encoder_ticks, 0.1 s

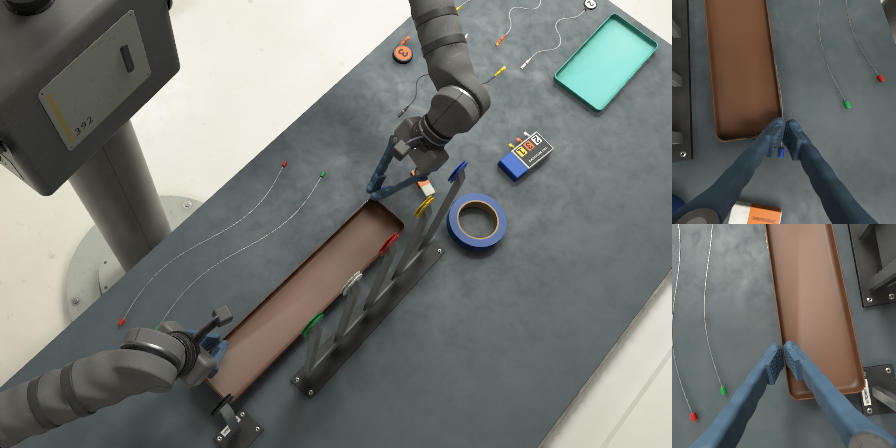R joints 37 51 -48 124 -138 99 -57, 415 -152 59, 4 39 -92, 100 -10 0, 2. L joints 74 61 -95 94 -87 80 -113, 460 265 42, -21 -51 -83, -93 38 0, 0. Camera 667 -299 1284, -17 34 -92, 80 60 8
2464,2627,1500,3454,477,3172,1401,2,2891,2744,969,3121,1059,2963,765,0

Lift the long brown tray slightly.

2462,2627,1502,3454,480,3170,1400,0,2889,2718,968,3047,1064,2985,711,0
